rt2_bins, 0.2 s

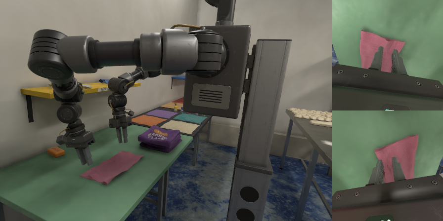R 492 -14 74, -24 10 -97, -97 -1 24, 22. L 494 236 73, -24 -10 -96, 97 -3 -24, 22. Base. Camera -41 779 467, 35 -91 -23, -93 -37 6

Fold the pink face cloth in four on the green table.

0 128 125 130 128 126 128 204 127 125 128 129 125 121 144 128 128 128
